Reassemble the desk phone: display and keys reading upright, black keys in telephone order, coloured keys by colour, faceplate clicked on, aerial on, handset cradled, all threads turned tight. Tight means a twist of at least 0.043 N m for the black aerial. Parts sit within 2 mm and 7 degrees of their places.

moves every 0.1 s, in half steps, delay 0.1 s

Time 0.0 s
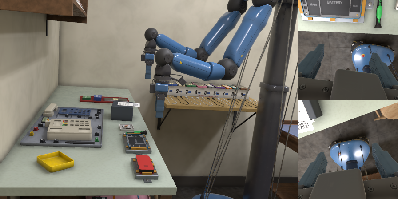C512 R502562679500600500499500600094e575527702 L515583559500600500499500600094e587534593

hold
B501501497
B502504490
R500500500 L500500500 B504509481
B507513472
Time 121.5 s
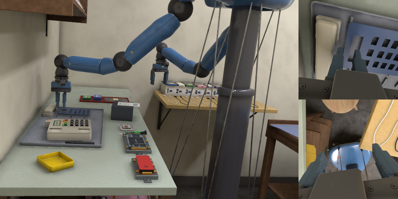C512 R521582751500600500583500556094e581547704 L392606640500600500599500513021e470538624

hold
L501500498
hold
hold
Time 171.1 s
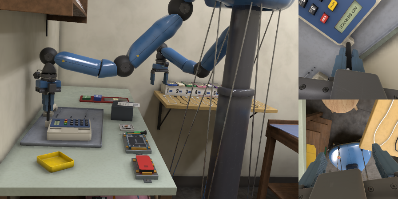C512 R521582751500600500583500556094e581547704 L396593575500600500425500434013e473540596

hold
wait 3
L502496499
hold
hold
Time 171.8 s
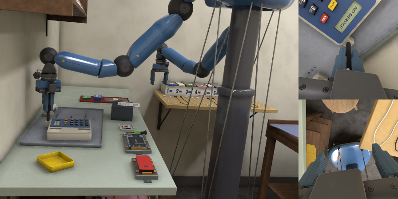C512 R521582751500600500583500556094e581547704 L396593575500600500425500434013e473540596

L500498500500526500500
L502500501500558500500
L502500501500582500500
L501500498500596500500
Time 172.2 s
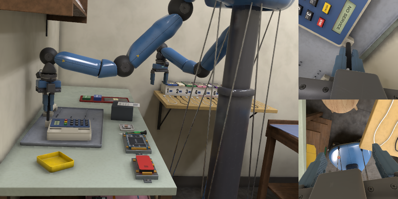C512 R521582751500600500583500556094e581547704 L396593575500600500416500446013e473540596

L501500498500604500500
L501500498500606500500
L500500500500604500500
L500500500500604500500
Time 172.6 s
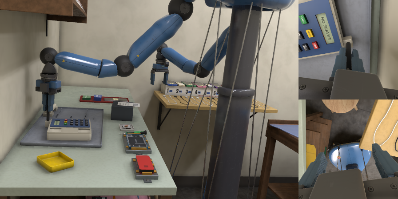C512 R521582751500600500583500556094e581547704 L396593575500600500402500517013e473540596

L500500500500606500500
L500500500500606500500
L500500500500606500500
L500500500500606500500
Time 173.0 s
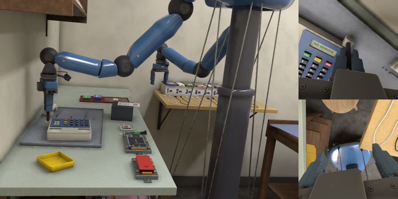C512 R521582751500600500583500556094e581547704 L396593575500600500454500589013e473540596

L500500500500606500500
L500500500500606500500
L500500500500606500500
L500500500500604500500
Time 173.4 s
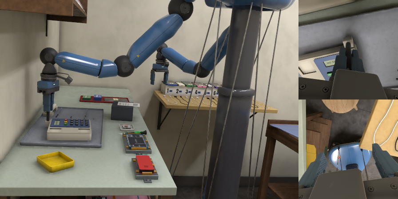C512 R521582751500600500583500556094e581547704 L396593575500600500533500594013e474540595

L499500502500604500500
L499500502500606500500
L499500502500606500500
L499500502500606500500
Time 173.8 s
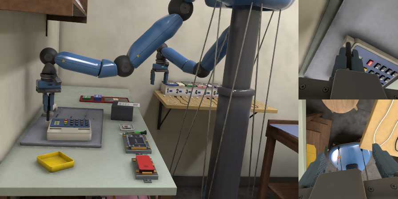C512 R521582751500600500583500556094e581547704 L396593575500600500591500541013e473540595

L499500502500606500500
L501500502500602500500
L501500502500586500500
L502500501500566500500
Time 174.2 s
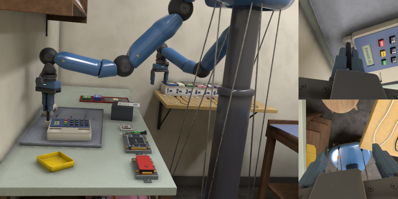C512 R521582751500600500583500556094e581547704 L396593575500600500593500462013e473540595

L502500501500538500500
hold
hold
L502498501500500500508
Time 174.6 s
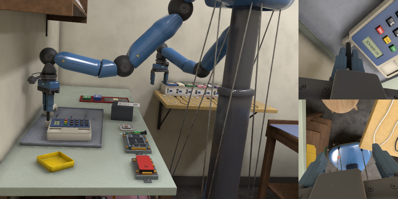C512 R521582751500600500583500556094e581547704 L396593575500600500576500435013e473540595

hold
hold
hold
L500500500500494500500
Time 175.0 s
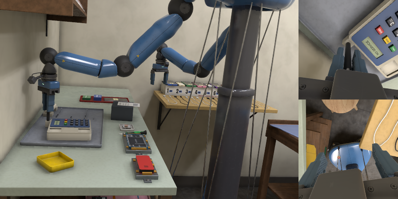C512 R521582751500600500583500556094e581547704 L396593575500600500576500435021e473540596

L500498500500474500500
L500496500500448500500
L500498500500424500500
L500500500500408500500
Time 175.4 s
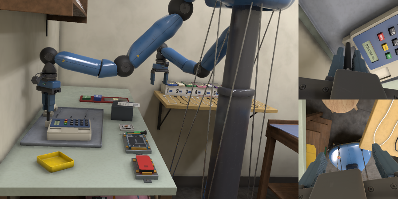C512 R521582751500600500583500556094e581547704 L396593575500600500588500452021e473540596

L500500500500402500500
L500498500500400500500
L500498500500398500500
L500498500500398500500
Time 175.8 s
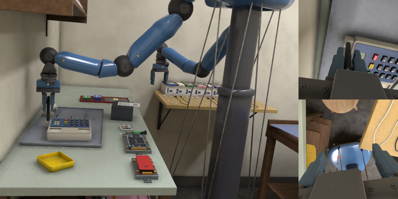C512 R521582751500600500583500556094e581547704 L396593575500600500594500534021e473540596

L500500500500400500500
L500500500500400500500
L500500500500400500500
L500498500500400500500
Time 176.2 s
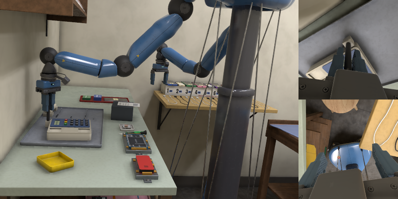C512 R521582751500600500583500556094e581547704 L396593575500600500543500590021e473540596

L501498498500400500500
L501500498500398500500
L502500501500398500500
L502500501500400500500
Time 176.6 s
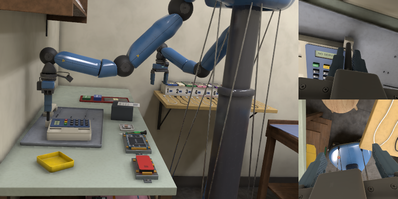C512 R521582751500600500583500556094e581547704 L396593575500600500476500597021e473540595

L500500500500400500500
L500498500500402500500
L500498500500416500500
L500500500500436500497
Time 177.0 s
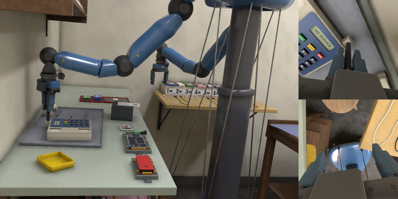C512 R521582751500600500583500556094e581547704 L396593575500600500415500553021e473540596

L500500500500466500500
L500500500500490500500
L502500501500498500497
hold
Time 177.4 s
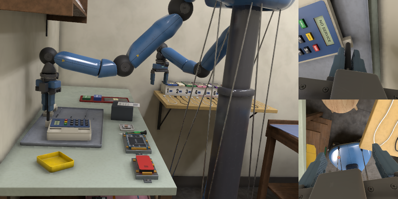C512 R521582751500600500583500556094e581547704 L396593575500600500403500525015e473540596

L500498500500500500497
hold
L501498498499502502497
hold
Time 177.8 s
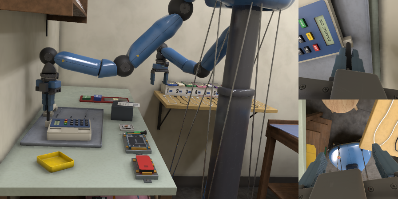C512 R521582751500600500583500556094e581547704 L396593575500600500403500525013e473540596

L500498500500500500500
hold
hold
L500500500500526500500
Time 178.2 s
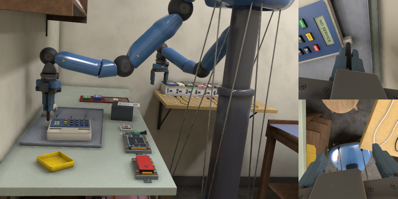C512 R521582751500600500583500556094e581547704 L396593575500600500403500526013e473540596

L500500500500554500500
L501500498500576500500
L501500498500594500500
L500500500500600500500
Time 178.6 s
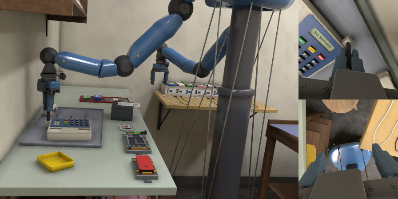C512 R521582751500600500583500556094e581547704 L396593575500600500419500559013e473540596

L500500500500600500500
L500500500500600500500
L500500500500600500500
L500500500500602500500
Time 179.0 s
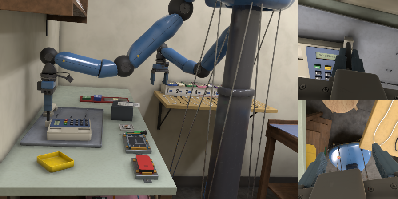C512 R521582751500600500583500556094e581547704 L396593575500600500493500600013e473540596

L500500500500602500500
L500500500500600500500
L500500500500600500500
L500500500500602500500
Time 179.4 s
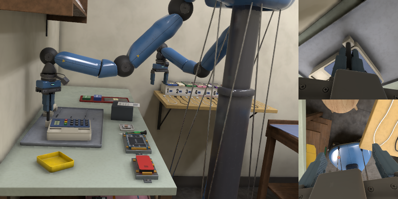C512 R521582751500600500583500556094e581547704 L396593575500600500557500582013e473540595

L500500500500602500500
L501500498500600500500
L501500498500600500508
L500500500500602500500
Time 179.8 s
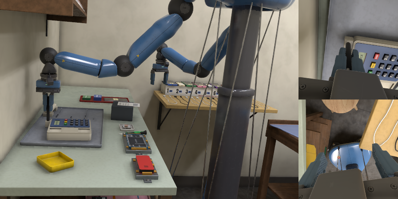C512 R521582751500600500583500556094e581547704 L396593575500600500600500508013e473540595

L500500500500598500500
L500500500500584500500
L500500500500564500500
L500500500500536500500
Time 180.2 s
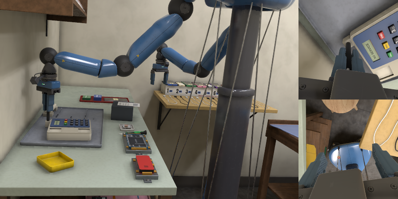C512 R521582751500600500583500556094e581547704 L396593575500600500585500448013e473540595

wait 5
L500502500
hold
hold
L500502500500500500510
L500502500500500500507
hold
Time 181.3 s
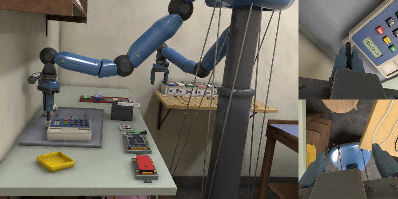C512 R521582751500600500583500556094e581547704 L396593575500600500576500435013e473540595

hold
hold
hold
L502498501500486500500
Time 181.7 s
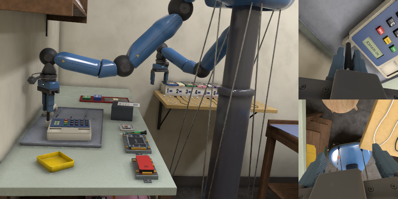C512 R521582751500600500583500556094e581547704 L396594575500600500576500435020e473540596

L502498501500460500500
L500498500500430500500
L500498500500408500500
L500498500500398500500
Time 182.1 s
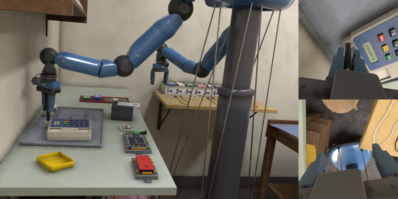C512 R521582751500600500583500556094e581547704 L396593575500600500589500454020e473540596

L501500498500394500500
L501500498500392500500
L500498500500392500500
L500498500500392500500
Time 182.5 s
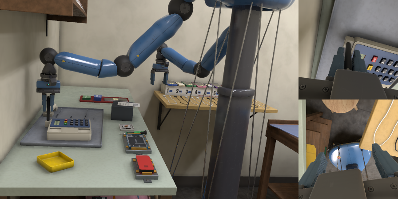C512 R521582751500600500583500556094e581547704 L396593575500600500592500540020e473540595

L500500500500392500500
L500500500500392500500
L502500501500392500500
L502498501500392500500
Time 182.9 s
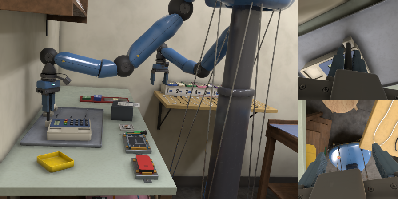C512 R521582751500600500583500556094e581547704 L396593575500600500532500595020e473540595

L500498500500392500500
L498498499500402500500
L500500500500420500500
L500500500500448500497
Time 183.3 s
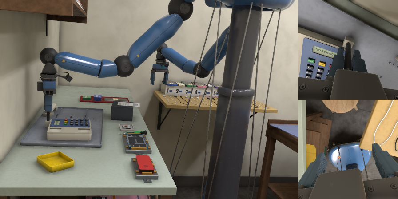C512 R521582751500600500583500556094e581547704 L396593575500600500461500592020e473540596

L500500500500478500500
hold
hold
L502498501500500500497
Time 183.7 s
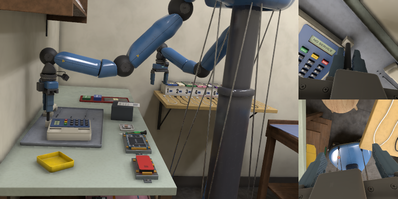C512 R521582751500600500583500556094e581547704 L396593575500600500434500575017e473540596

hold
L500500500500500500497
hold
hold
hold
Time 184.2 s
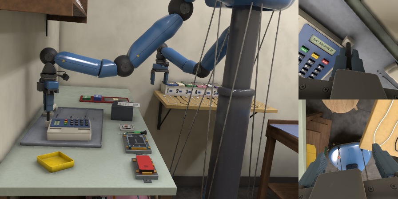C512 R521582751500600500583500556094e581547704 L396593575500600500434500575013e473540596

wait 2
L500502500500528500500
L500502500500558500500
L500502500500582500500
L500502500500600500500
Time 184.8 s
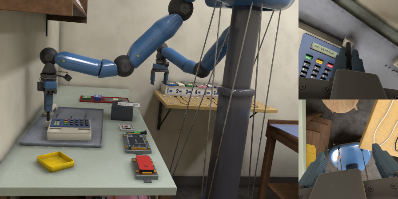C512 R521582751500600500583500556094e581547704 L396593575500600500459500591013e473540596

L500502500500608500500
L500502500500608500500
L500502500500608500500
L501500498500608500500
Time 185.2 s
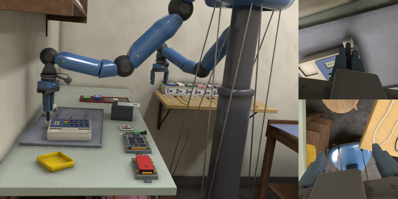C512 R521582751500600500583500556094e581547704 L396593575500600500529500596013e473540596

L500500500500608500500
L500500500500608500500
L500500500500608500500
L500500500500608500500
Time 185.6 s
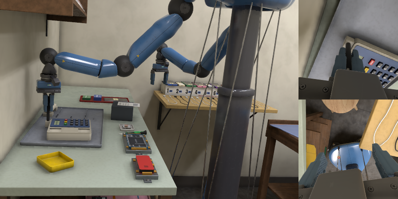C512 R521582751500600500583500556094e581547704 L396594575500600500594500533013e473540596

L500500500500608500500
L500500500500606500500
L500500500500590500500
L500500500500568500500
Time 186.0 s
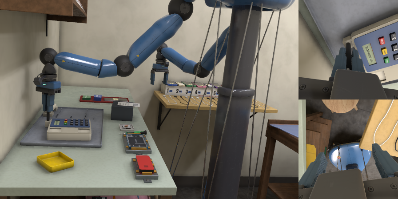C512 R521582751500600500583500556094e581547704 L396594575500600500589500455013e473540595

L500500500500538500500
hold
hold
L500500500500500500507
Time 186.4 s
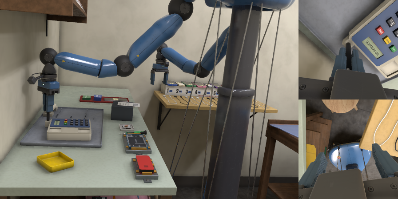C512 R521582751500600500583500556094e581547704 L396594575500600500576500435013e473540596

hold
hold
hold
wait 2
L502498499500496500500
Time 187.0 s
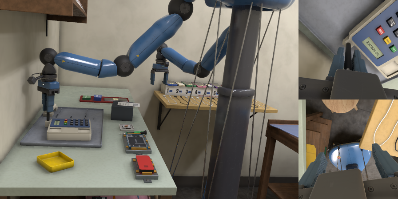C512 R521582751500600500583500556094e581547704 L396594575500600500576500435020e473540596

L502498499500472500500
L500496500500446500500
L500496500500422500500
L500498500500402500500
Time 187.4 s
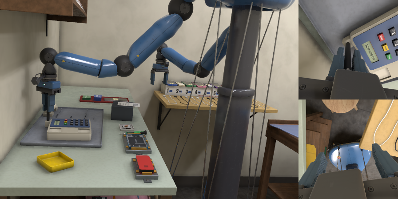C512 R521582751500600500583500556094e581547704 L396593575500600500592500460020e473540595

L500500500500396500500
L500500500500398500500
L500500500500414500500
L500500500500434500497
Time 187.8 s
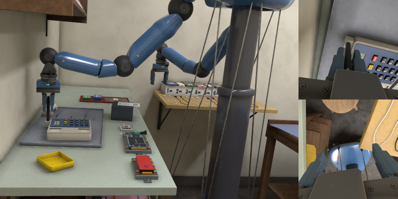C512 R521582751500600500583500556094e581547704 L396593575500600500594500535020e473540595

L500498500500462500500
hold
L500500500500500500497
hold
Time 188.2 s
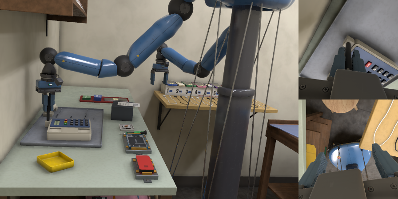C512 R521582751500600500583500556094e581547704 L396593575500600500583500556017e473540595

L500500500500500500497
hold
L500498500500500500497
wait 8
L500498500500528500500
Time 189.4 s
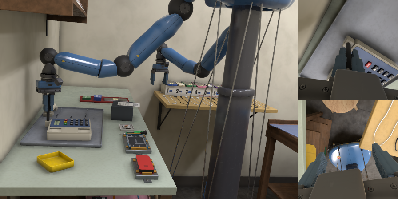C512 R521582751500600500583500556094e581547704 L396593575500600500583500556013e473540596

L500500500500558500500
L500500500500580500508
L502500499500596500500
L501500498500604500500
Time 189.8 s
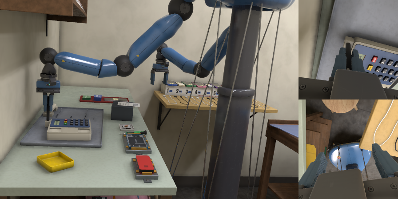C512 R521582751500600500583500556094e581547704 L396593575500600500598500521013e473540596

L500500500500602500500
L502500501500588500500
L502500501500568500500
L500500500500538500500
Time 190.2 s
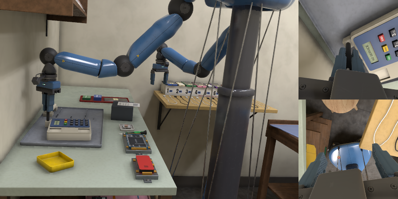C512 R521582751500600500583500556094e581547704 L396593575500600500586500449013e473540596

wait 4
L500502500
hold
hold
L501502498500500500510
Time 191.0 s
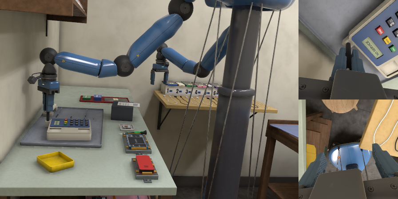C512 R521582751500600500583500556094e581547704 L396593575500600500576500435013e473540596

L501502498500500500507
hold
hold
L500500500
hold
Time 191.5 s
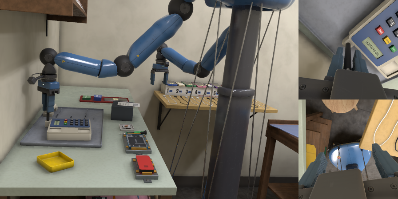C512 R521582751500600500583500556094e581547704 L396594575500600500576500435023e473540595

L500498500500486500500
L500496500500458500500
L500496500500430500500
L500498500500408500500
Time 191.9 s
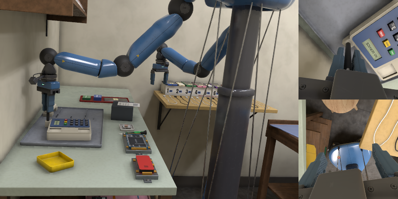C512 R521582751500600500583500556094e581547704 L396593575500600500585500447020e473540595

L500498500500396500500
L500498500500394500500
L502500501500394500500
L502500501500392500500
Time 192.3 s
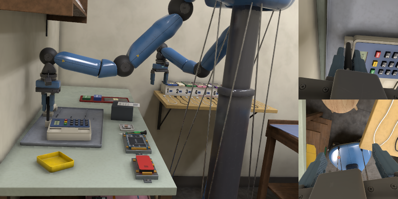C512 R521582751500600500583500556094e581547704 L396593575500600500598500521020e473540595

L500500500500392500500
L500498500500394500500
L500498500500392500500
L500500500500392500500
